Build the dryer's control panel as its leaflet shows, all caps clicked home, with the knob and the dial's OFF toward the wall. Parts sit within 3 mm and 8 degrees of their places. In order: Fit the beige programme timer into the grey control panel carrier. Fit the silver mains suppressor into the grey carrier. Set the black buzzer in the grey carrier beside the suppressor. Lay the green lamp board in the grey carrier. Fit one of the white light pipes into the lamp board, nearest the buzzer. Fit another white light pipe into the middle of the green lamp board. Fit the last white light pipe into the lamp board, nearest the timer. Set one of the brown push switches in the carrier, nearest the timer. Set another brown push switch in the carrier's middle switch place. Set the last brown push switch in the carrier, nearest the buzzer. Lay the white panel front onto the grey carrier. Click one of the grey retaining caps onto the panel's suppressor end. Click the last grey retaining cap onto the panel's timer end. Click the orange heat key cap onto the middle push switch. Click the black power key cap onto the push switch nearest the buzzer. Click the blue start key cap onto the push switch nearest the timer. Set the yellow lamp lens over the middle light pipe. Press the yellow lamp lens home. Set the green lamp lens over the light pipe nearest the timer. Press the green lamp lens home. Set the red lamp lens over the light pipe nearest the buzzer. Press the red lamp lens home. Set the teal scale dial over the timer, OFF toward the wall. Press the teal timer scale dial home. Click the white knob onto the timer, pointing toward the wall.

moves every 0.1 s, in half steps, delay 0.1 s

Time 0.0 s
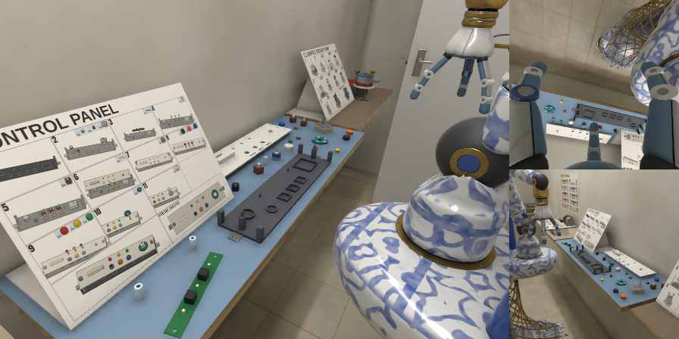C529 R616544427499600500432500427142t500418647i571541647m429541647e612468347

hold
B503496504
B511488515
B522477528
B530468538
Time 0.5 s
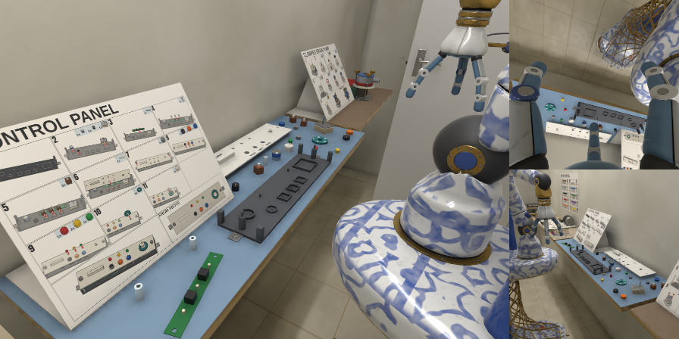C529 R614544432499600501434500425142t500418647i571541647m429541647e612468350

B535463544
B537462546
B534465543
B528470536
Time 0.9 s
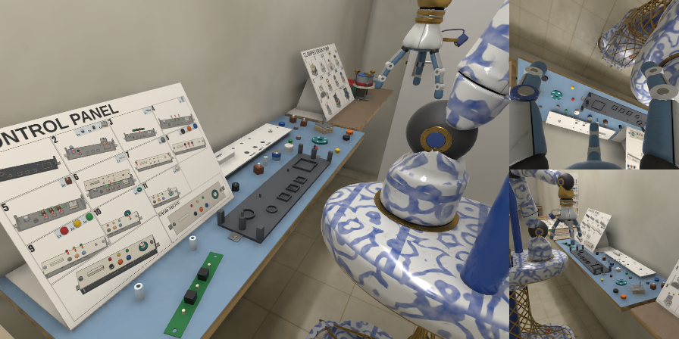C529 R602544456499600500445500417142t500418647i571541647m429541647e611468373

B519480524
B508491511
hold
hold
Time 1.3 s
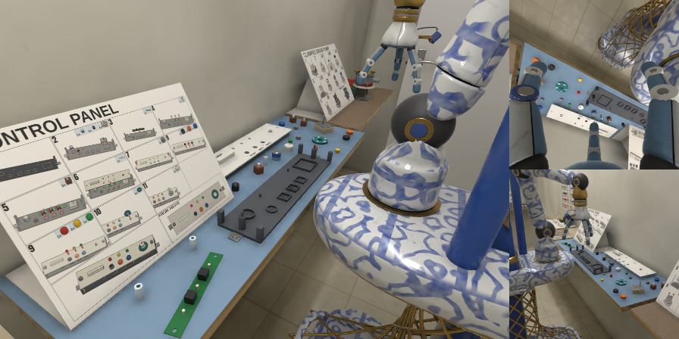C529 R595544466499600500450500414142t500418647i571541647m429541647e609468386

hold
hold
hold
R491480525500510500500t500503500i498499500m502499500
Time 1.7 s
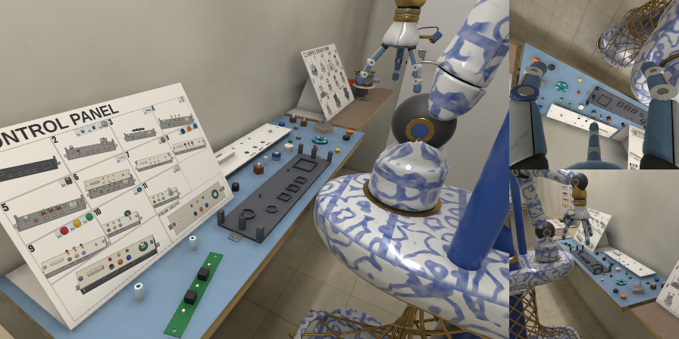C529 R595544465499600500450500414142t500418647i571541647m429541647e609468386

R478462556499524499500t500508500i493496500m507496500
R467470585499538499500t500512500i490494500m510494500
R459484606500550500500t500510500i491495500m509495500
R456492620501560499500t500508500i491495500m509495500
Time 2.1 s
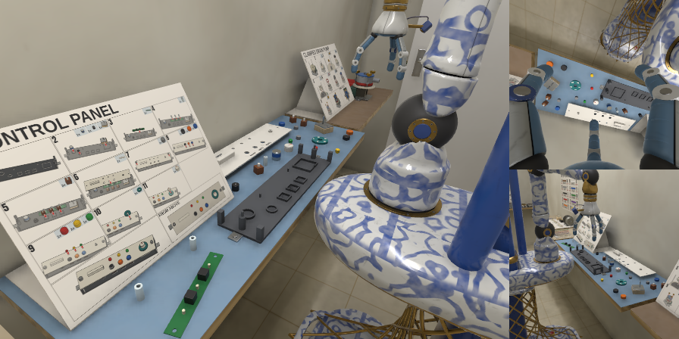C529 R589538482499600499428498431124t500430647i561535647m439535647e582465403

R454498627503568497500t500505500i491495500m509495500
R456502629504576499500t500505500i491495500m509495500
R457504627504580502500t500506500i491495500m509495500
R456514623504580502500t500507500i491495500m509494500
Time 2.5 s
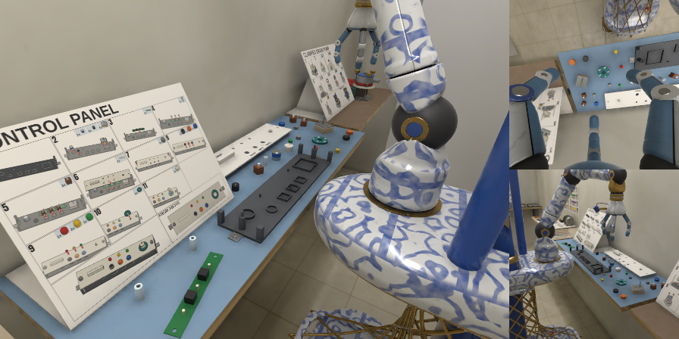C529 R579537507500600499404500472105t500437647i551530647m449530647e560475425

R457530619503582500500t500508500i491494500m509494500
R465566595503582500500t500508500i492495500m508495500
R479600563504580502500t500508500i496498500m504498500
R489616532506576503500t500508500i497499500m503499500e468550527
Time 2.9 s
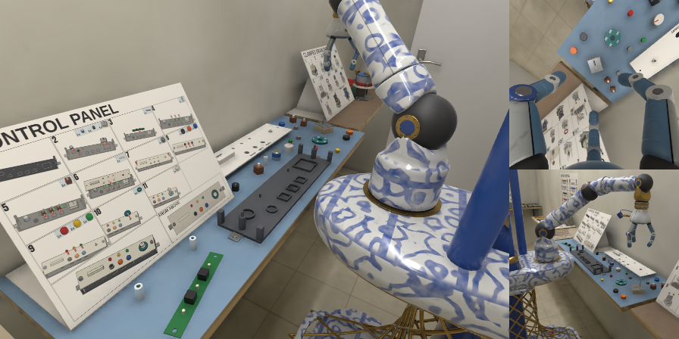C529 R571548529501600499406501533083t500447647i541523647m459523647e555494450

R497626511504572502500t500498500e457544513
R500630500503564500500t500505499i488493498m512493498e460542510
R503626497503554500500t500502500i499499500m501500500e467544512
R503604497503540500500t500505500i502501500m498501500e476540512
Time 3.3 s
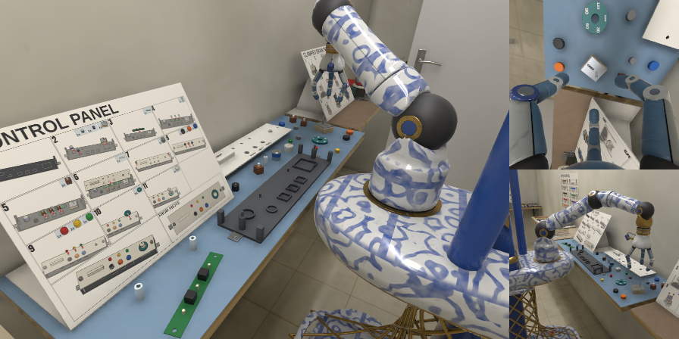C529 R569576532500600500434500575069t500452647i534520646m466520646e548505455

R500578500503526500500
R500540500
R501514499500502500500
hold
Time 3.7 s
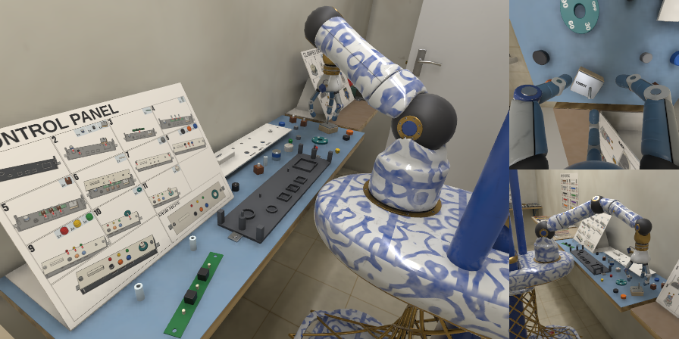C529 R569590532500600500448500585074t500455647i538522647m462522647e544512457

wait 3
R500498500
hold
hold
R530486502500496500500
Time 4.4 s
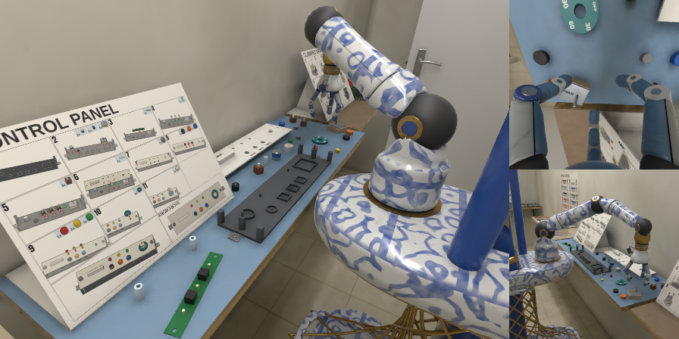C529 R569590532500600500447500585074t500455647i539522647m461522647e544512457

R556480505500490500500
R562496505500488500500
R549516503500490500500
R528514501
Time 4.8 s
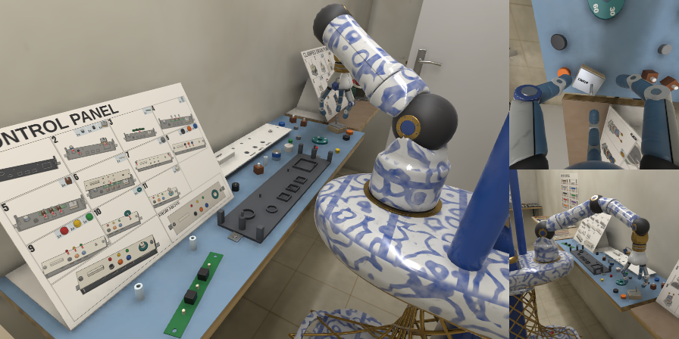C529 R580589533500600500442499581074t500455647i539522647m461522647e549511459

hold
hold
hold
R500524500t500502500i499499500m501499500e494514505
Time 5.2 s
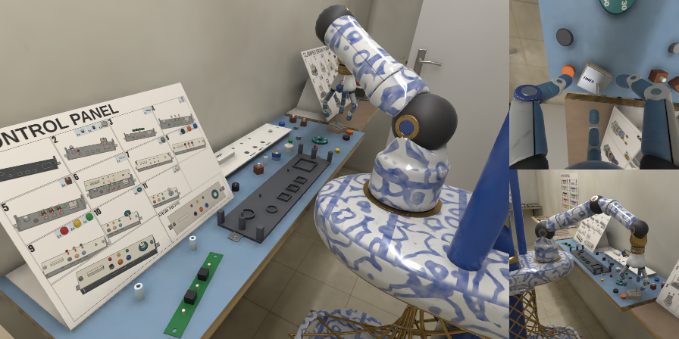C529 R583590533500600501441499581074t500455647i539522647m461522647e551511460

R500548500t500504499i495497499m505497499e491528511
R499550501500498500500t500502500i499499500m501499500
R499542501
R500526500
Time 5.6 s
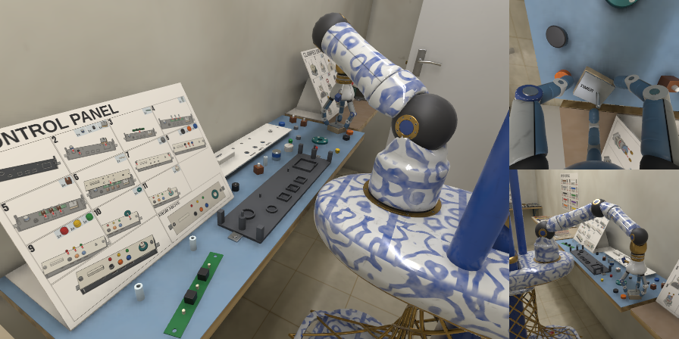C529 R582600533500600500440500580069t500457647i537521646m463521646e550516462

hold
R501502499500500500500t500498500
Rt500503500i497499500m503499500
Rt500509500i493496500m507496500
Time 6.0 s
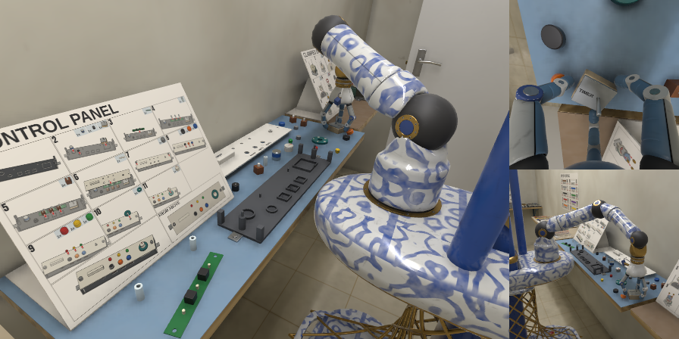C529 R583601533500600500440500580069t500458647i537521647m463521647e550517462

Rt500512500i490494500m511494500
Rt500502499i496498499m504498499
Rt500504499i493496498m507496498
Rt500508497i488493496m512493496
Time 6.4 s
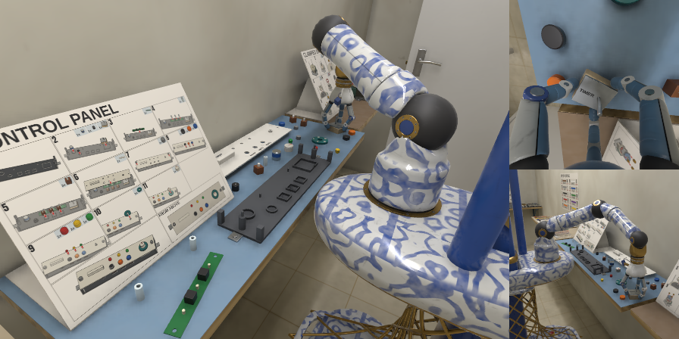C529 R583601533500600500440500580056t500465646i532518647m468518647e550517462

Rt500510497i487493496m513493496
Rm513493496
hold
hold
R499472499500504500500i487494496
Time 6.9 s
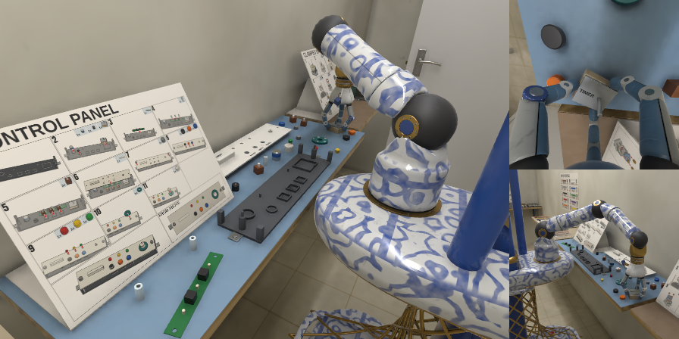C529 R582601533500600500440500580053t500467646i531517646m469517646e550517462

R496442493500508500500
R483424470500516500500
R469418444500528500500e458444443
R455442416500536500500e439446426
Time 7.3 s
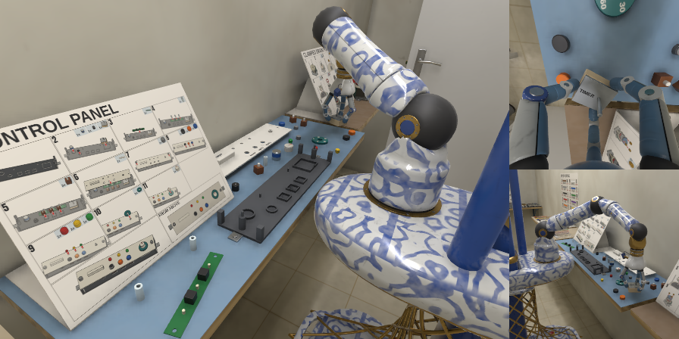C529 R580589529500600501448499586053t500467646i530517646m469517646e546507454

R443472397500540500500e432452413
R440490392499542499500e434460406
R439496387497546500500e438468402
R440498389497550500500e444478399
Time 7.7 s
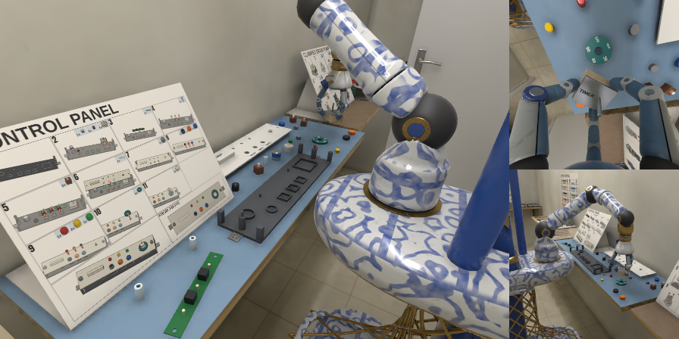C529 R570583509500600502473498596053t500467646i530517646m469517646e534499439

R439500387497550500500e447486393
R438498386497550500500e452492386
R439498387497550500500e456500382
R440502389499546501500e462510380
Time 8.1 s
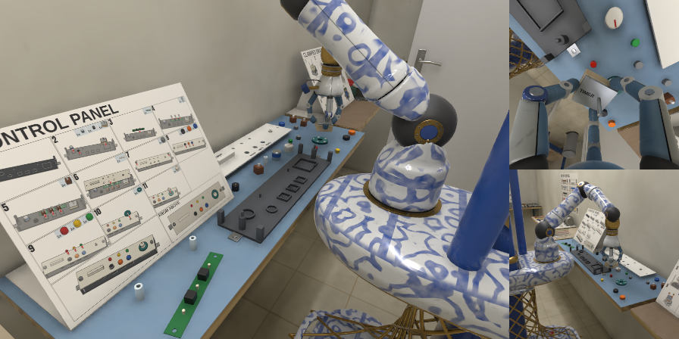C529 R557583484500600501511499599053t500467646i530517646m469517646e523495414

R440506392499542501500e469518379
R444526399497536500500e474528390
R451546412497532500500e478536409
R469556444499522499500
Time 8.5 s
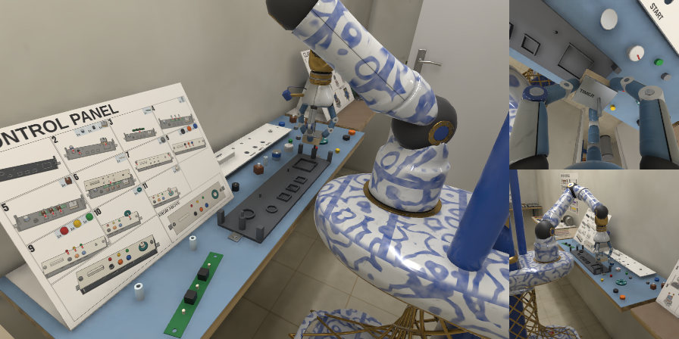C529 R545585460499600501541499591053t500467646i530517646m469517646e517499388

R488554476500512500500
R497532494499506501500
hold
hold
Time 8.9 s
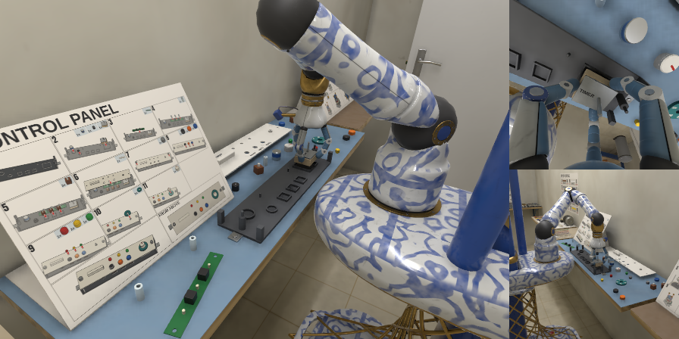C529 R541596453500600500552500585053t500467646i530517646m469517646e514504382

R500500500
R501504499499498501500
R503508497
hold
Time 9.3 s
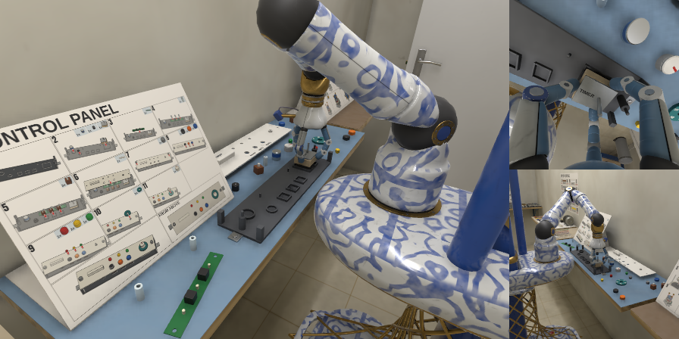C529 R541597452499600500551501586053t500467646i530517646m469517646e514504382

R501504499500498500500
R500506500
R501506501
R500506500
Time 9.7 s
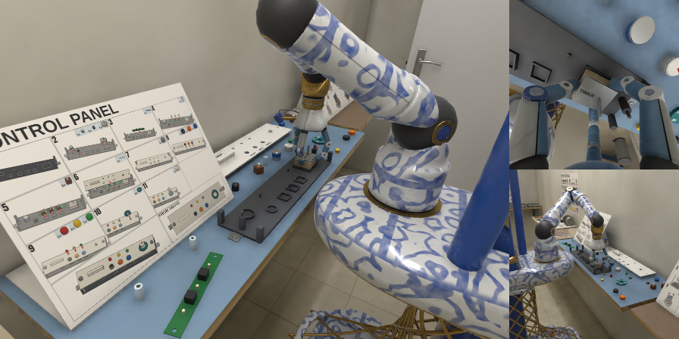C529 R541598452499600499550501586053t500467646i530517646m469517646e514504383

R500506500
R500506500
R500504500t500508498i488493496m514494496
R500502500
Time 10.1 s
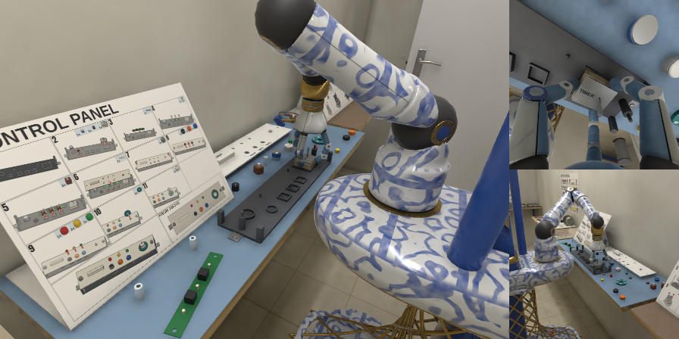C529 R541600452499600499550501586053t500467646i530517646m469517646e513504384

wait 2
R500500500t500506498i490495497m511495497
Rt500502499i496498499m504498499
Rt500499500i501500500m499500500
Rt500499500i501501500m499501500
Rt500498500i501501500m499501500
Rt500498500i502501500m498501500
Rt500495500i504503500m496503500
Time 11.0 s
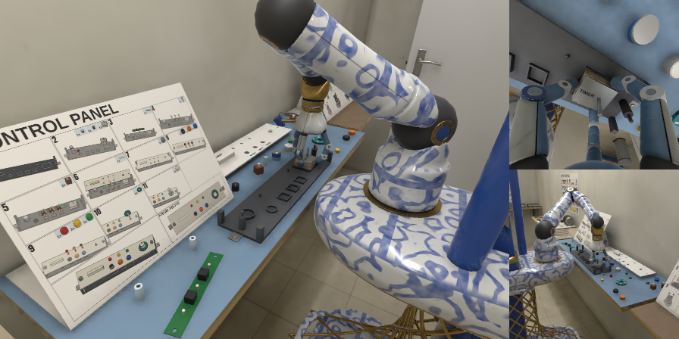C529 R541600452499600499550501586058t500464646i533518646m467518646e513504384

Rt500494500i505503500m495503500
Ri503502500m497502500
hold
R500498500t500498501i501501500
R500478500500498500500
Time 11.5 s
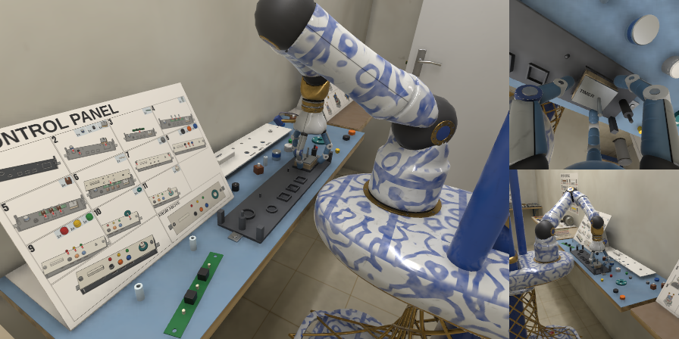C529 R541600452499600499550501586068t500458646i537521646m463521646e513504384

R497456503500492500500t500502500i498499500m502499500e510486485
R477458516500466500500t500508500i493496500m507497500e512484492
R455470531500438500500t500512500i490494500m510494500e512480508
R449482536500426500500t500511500i490494500m510494500e512480519
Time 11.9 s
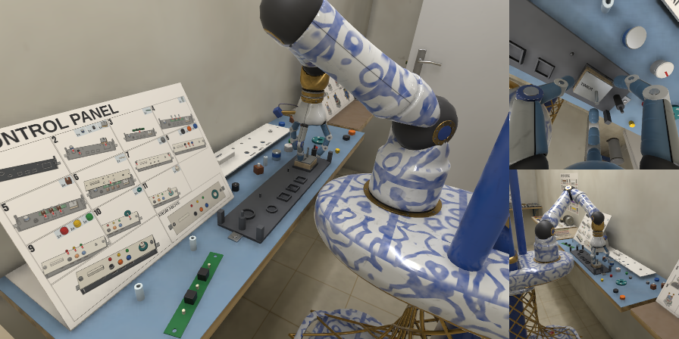C529 R537592455499600500533501594060t500462647i533519646m467519646e516500383

R451492535500424500500t500503499i496498499m504498499e509484524
R451500535500424500500t500501500i499500500m501500500e507488529
R449506536500426500500t500501500i499500500m501500500e503492533
R458516531501442501500t500506499i494496499m507496499e499498531
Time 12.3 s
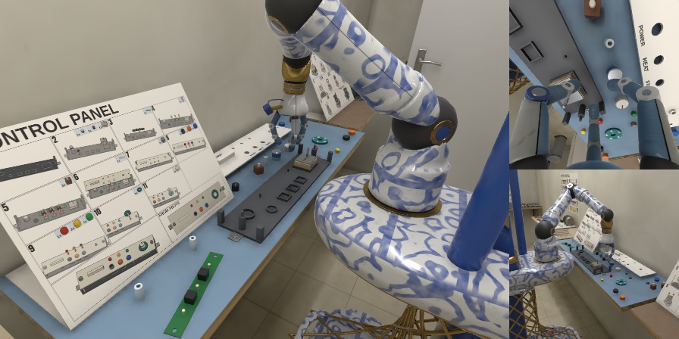C529 R527591461500600499482501598046t500469646i527515646m473515646e517498387

R468524521501460501500t500502500i498499500m502499500e496506525
R483518511501478501500t500503499i496498499m504498499e497506514
Rt500499501i501501501m498501501
hold
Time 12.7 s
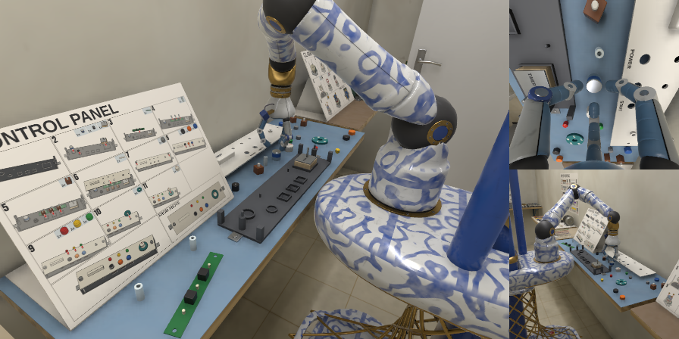C529 R520595466500600499451500587038t500473646i523514646m477513646e516499393

hold
R500514500500492500500t500501500i499499500m501499500
R501528499500482500500t500503499i496498499m504498499
R503530500t500502500i499499500m501499500
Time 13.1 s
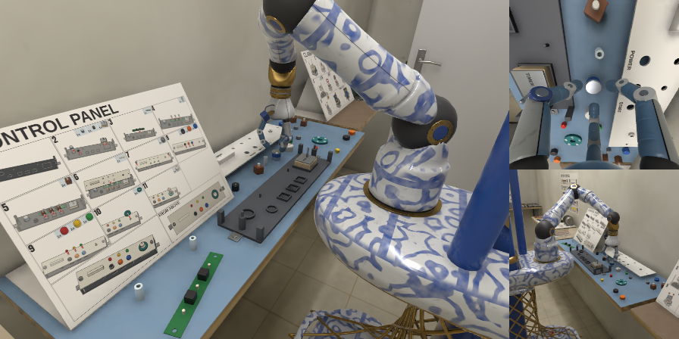C529 R520596466499600500448500586040t500472647i524514646m476514647e516499393

R501526499500496500500t500504499i496497499m505497499
R500514500t500500501i501500501m499500501
R500504500
hold
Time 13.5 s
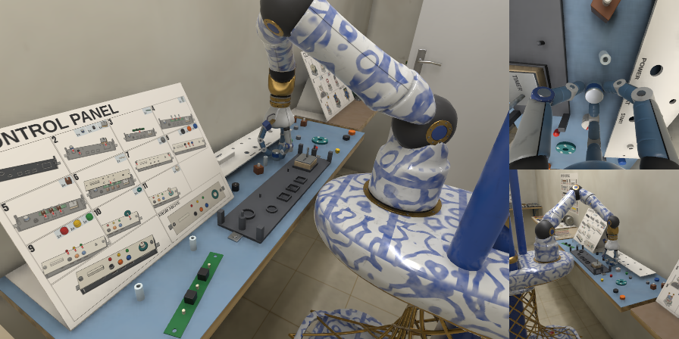C529 R520601466499600500444500583034t500475646i522512646m479512646e515500395

Rt500503500i498499500m503499500
Rt500506500i495497500m505497500
Rt500506500m505497500
Rt500506500i495497500m505497500
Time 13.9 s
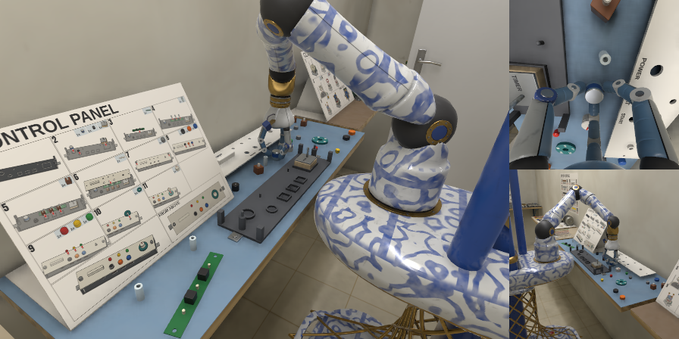C529 R520602466499600500444500583028t500478647i520511647m481511647e515500395

Rt500505500i495497500m505497500
Rt500503498i496498498m505498498
Rt500507496i491495495m510495495
Rt500511494i486492492m514492491
Rt500511495i485492492m514492492
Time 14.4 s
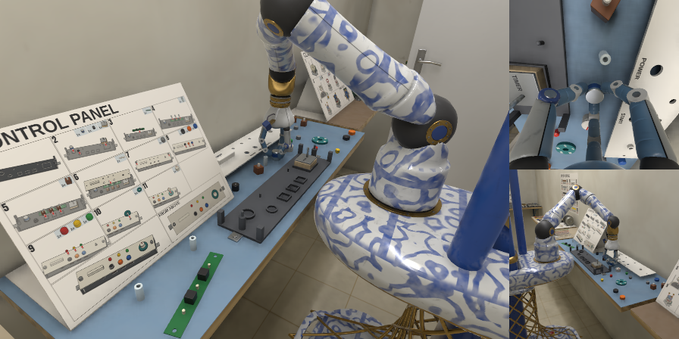C529 R520601466499600500444500583024t500481647i518510647m483510647e515500395

hold
hold
R500476497
R496452487e514480474
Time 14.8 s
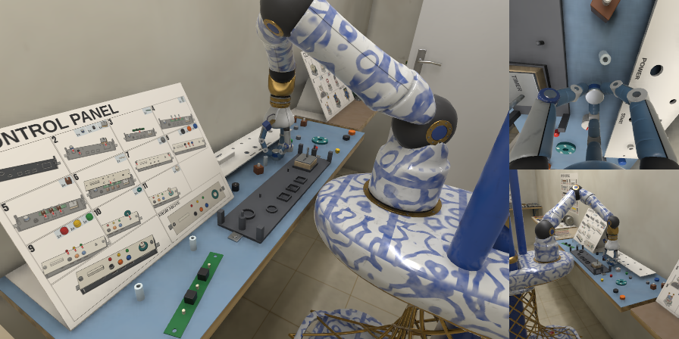C529 R520602466499600500444500583022t500481646i517509646m483510646e515500395

R486448453500498500500e519476441
R477456420e529472413
R471472398500498500500e533478401
R470490391499496499500e535490399
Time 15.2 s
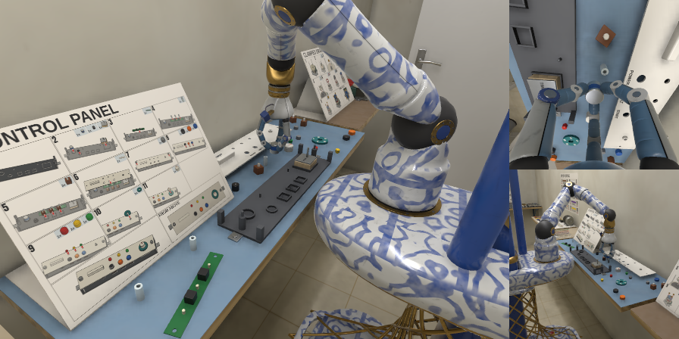C529 R517591456499600500443500582022t500481646i517509646m483510646e520495382

R467498388499496499500e539496401
R469500387499496501500e545500404
R469500384497496500500e550504407
R467500386497496500500e554508414
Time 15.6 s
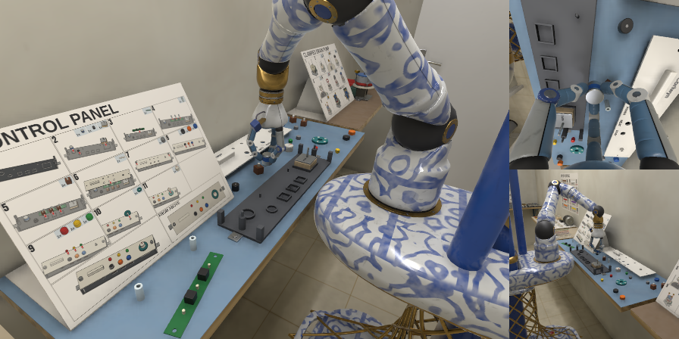C529 R511590431499600500440499580022t500481646i517509646m483510646e529493360

R467500388499496501500e555510421
R469502387497496500500e556512428
R470508391499496499500e550516440
R471516401e544520448
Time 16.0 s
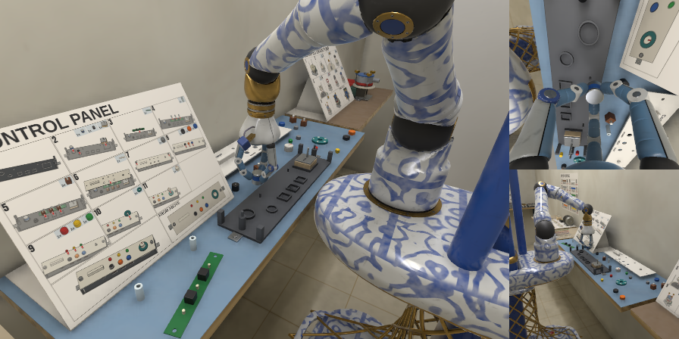C529 R505590406500600500438500579022t500481646i517509646m483510646e542496341

R480528431499498501500e521520467
R489534461e502518485
R495522486
hold
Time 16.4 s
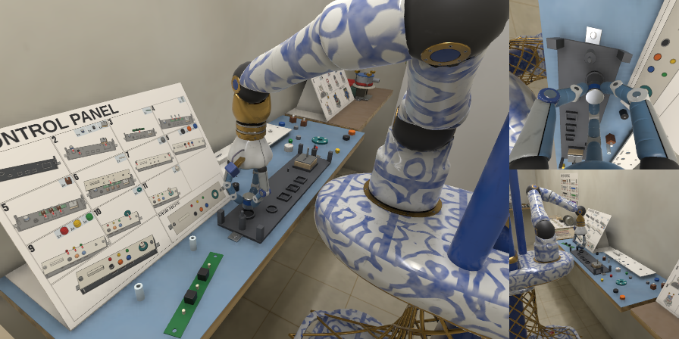C529 R501596390500600500437500578022t500481646i517509646m483510646e548501333

hold
hold
R500502500
R499506501
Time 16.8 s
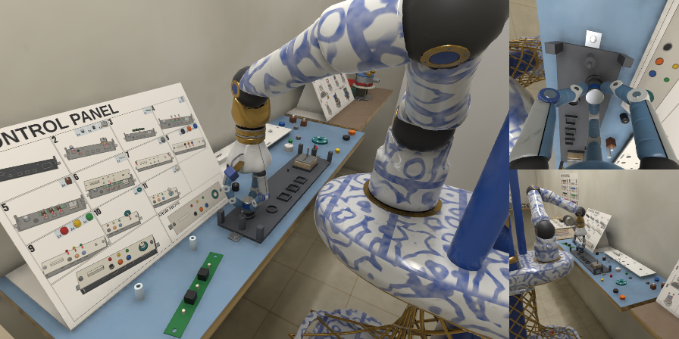C529 R501597389500600499437500578022t500481646i517509646m483510646e548501333

R499508501
R500508500
R500508500
R500506500
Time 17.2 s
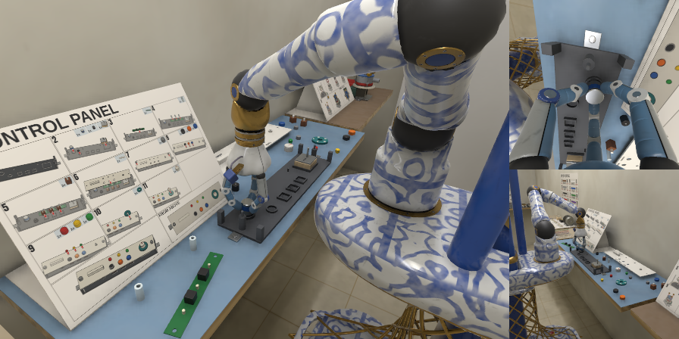C529 R500598389500600499437500578022t500481646i517509646m483510646e547501333

R500504500
R500504500
R500504500
hold
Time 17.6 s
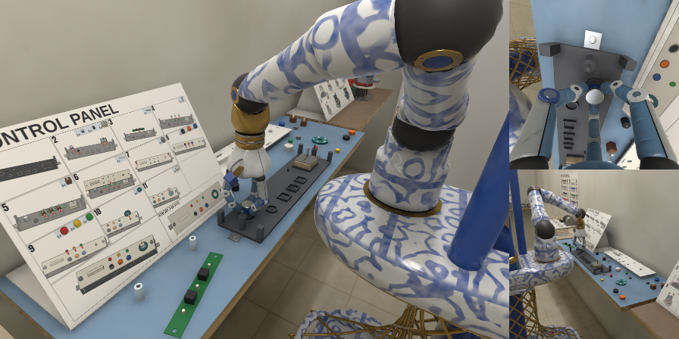C529 R500600389500600499437500578022t500481646i517509646m483510646e546502333

hold
Rt500508497i489495495m510493495
Rt500503499i496498499m503498499
Rt500499500i501500500m500501500
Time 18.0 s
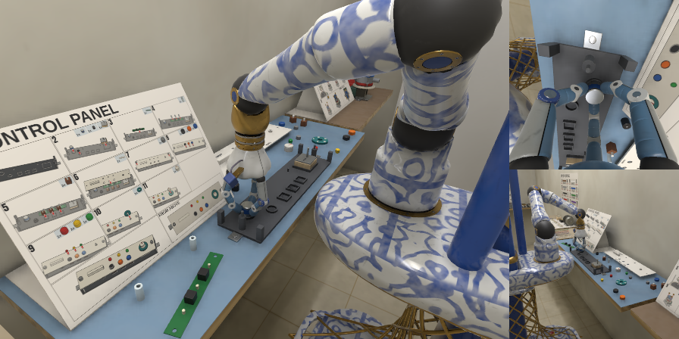C529 R500600389500600499437500578024t500481647i518510647m483510647e546502333

Rt500499500i501500500m499501500
Rt500498500i501501500m499501500
Rt500498500i502501500m498501500
Rt500495500i505503500m495503500
Ri504502500m496502500
hold
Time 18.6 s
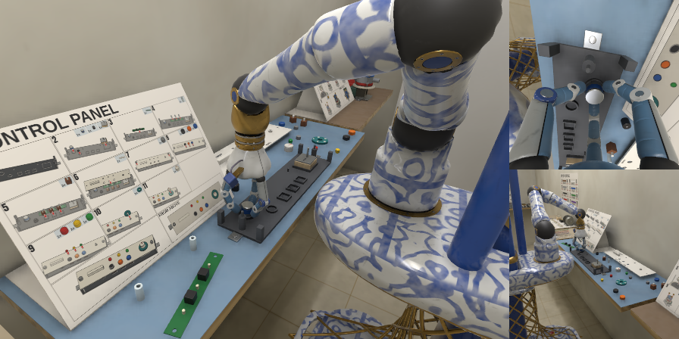C529 R500600389500600499437500578033t500476647i522512647m479512647e546502333

hold
R499496501500498500500t500499500
R498470504500492500500
R497446511500480500500t500501499i498500499m502499499e515474513
R492452532499450499500t500502500m502499500e497466532
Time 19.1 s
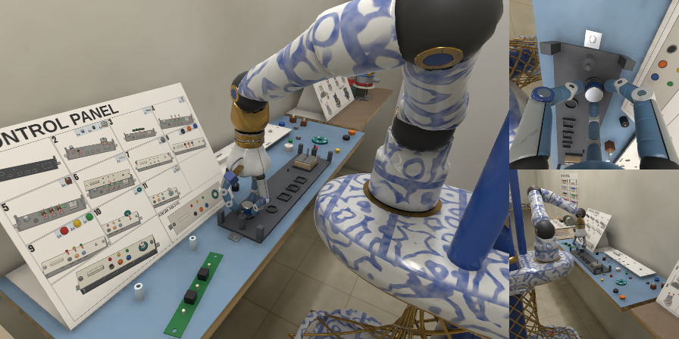C529 R500597390500600499435500576037t500474647i523513647m477513647e547500334

R485470555499424499500i498500500e478460556
R484484562500414500500e472460564
R485492557500410500500e474464563
R485498555501410501500e475470564
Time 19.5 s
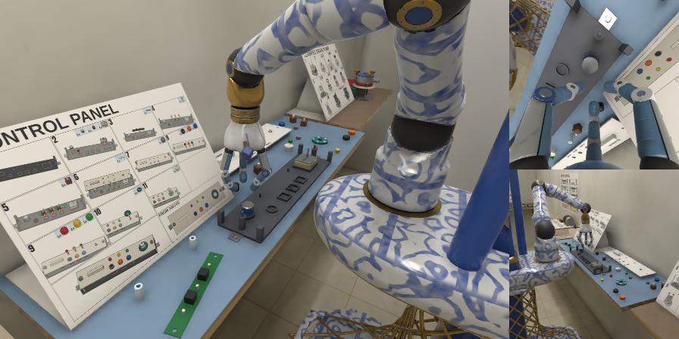C529 R497589401500600498403500526033t500476647i521513647m479512647e543490348

R484504553501412501500e478476561
R485510555501410499500e475482564
R485516555501414499500e471490563
R489532543500428500500e468500551
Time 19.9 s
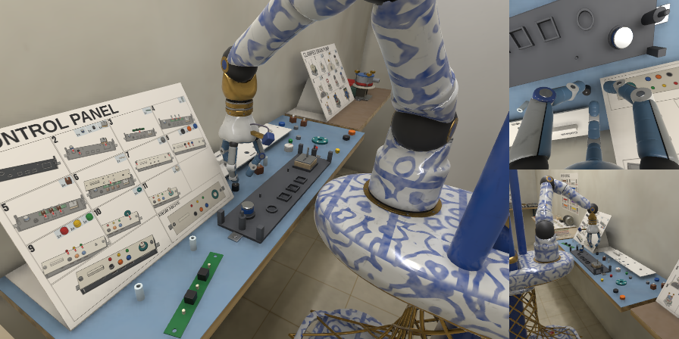C529 R493590412500600499406500466033t500476647i521513647m479512647e538486359

R492542529501444501500e470508539
R497528514501470501500e484506521
Re496502507
R500500500
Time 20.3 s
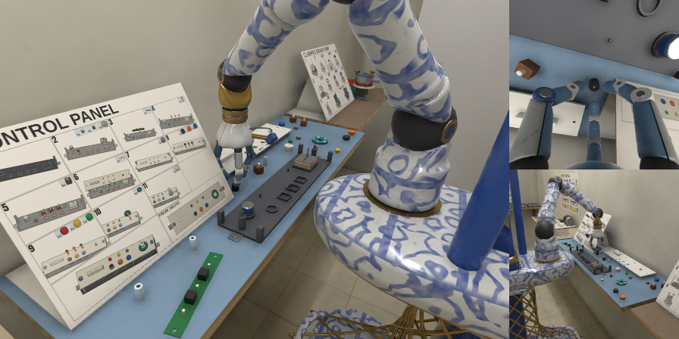C529 R491597419500600499428499430033t500476647i521513647m479512647e532487368

R500500500
R500502500t500501500i500499500m501499500
R501510499t500504499i495497498m506497498
R501520499t500502500i499499500m501499500
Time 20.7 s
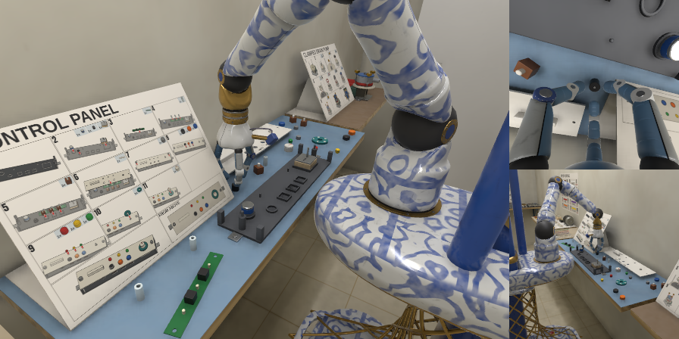C529 R491598419500600499428499430032t500476647i521513647m479512647e532487368

R500524500
R500522500
Rm499501500
hold
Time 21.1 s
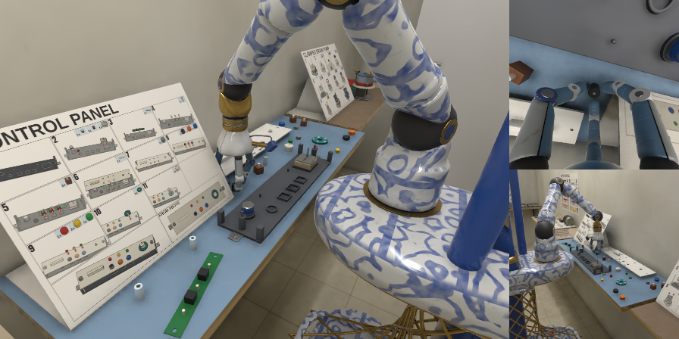C529 R491603418500600499428499431029t500478647i520511647m481511647e529489369

R500500500
Rt500505500i495497500m505497500
Ri491495500m509495500
Rt500505500i495497500m505497500
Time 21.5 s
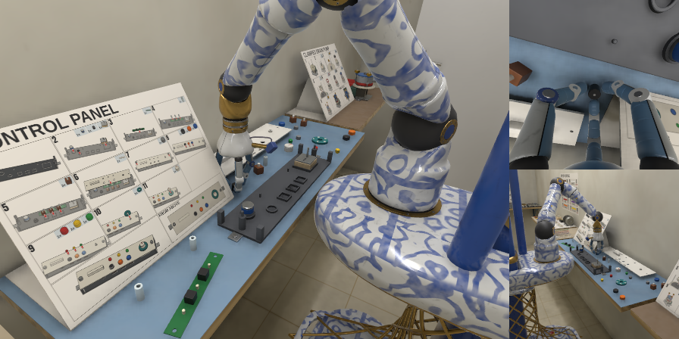C529 R491603418500600499428499431021t500482647i516509647m484509647e529489369

Rt500505500i495497500m505497500
Rt500502499i497498498m504498498
Rt500506497i491495495m509495495
Rt500510495i486492492m514492492
